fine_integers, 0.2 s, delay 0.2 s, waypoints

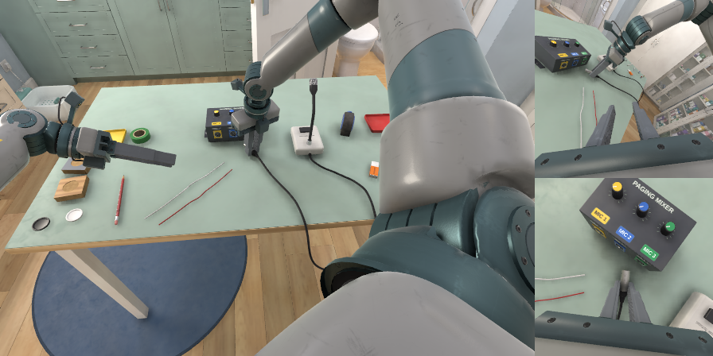R 604 -478 819, 19 -4 -98, -19 -98 0, 18. L 590 -213 962, -51 -74 -43, -71 8 70, 40. Camera 113 -58 1397, 48 -47 -74, -70 -71 0
60380,-47836,81899,30949,-2931,3081,1757,59005,-21312,96162,16164,-12074,498,3998

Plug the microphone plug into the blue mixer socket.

57986,-44055,89079,32847,-1853,3817,44,58771,-23500,98968,15567,-9273,-844,3998
